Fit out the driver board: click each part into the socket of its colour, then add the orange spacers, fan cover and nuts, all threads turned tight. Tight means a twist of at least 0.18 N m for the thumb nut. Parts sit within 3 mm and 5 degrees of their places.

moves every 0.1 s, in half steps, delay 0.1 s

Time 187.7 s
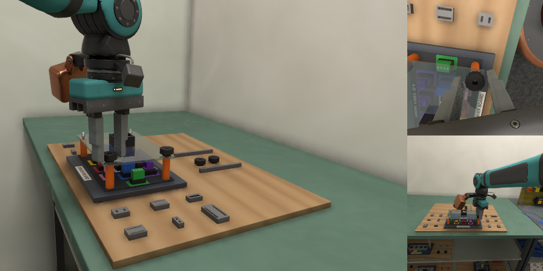C514 R456547382500600500440500420033

hold
hold
hold
R499498499500508500500
R499498499500546500500
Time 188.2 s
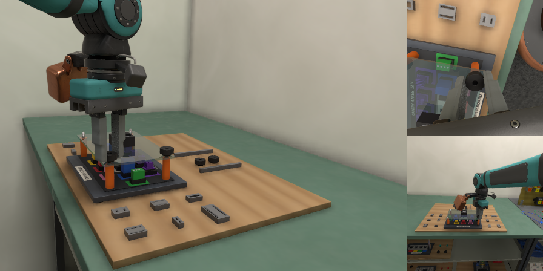C514 R456547382500600500441500419024

R499498499500590500500
R499498499500626500500
R499498499500642500500
R499498499500646500500
R499498499500646500500
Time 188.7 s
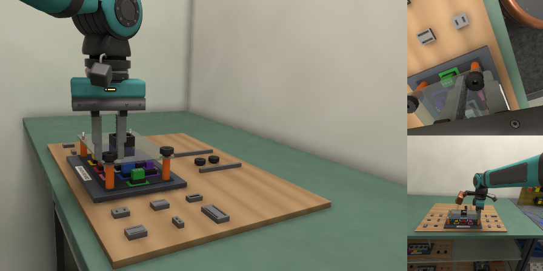C514 R456547382500600500404500474024

R499496499500646500500
R499496499500648500500
R499496499501648499500
R499496499501648499500
R499496499501648499500
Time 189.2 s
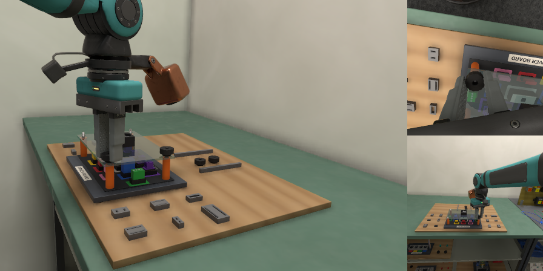C514 R456547382500600500427500569024

R499496499501648499500
R499496499501648499500
R499496499501646499500
R499496499501646499500
R499496499500646500500
